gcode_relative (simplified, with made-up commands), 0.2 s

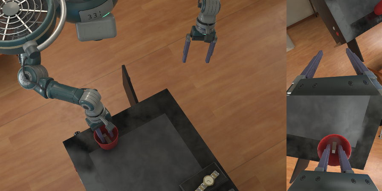R 453 -150 390, 31 4 -95, 11 -99 0, 26. L 377 277 489, 30 -27 -91, -44 -89 13, 80. Camera 865 -262 1734, -34 21 -92, 49 87 2

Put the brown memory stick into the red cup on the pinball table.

G4 P0
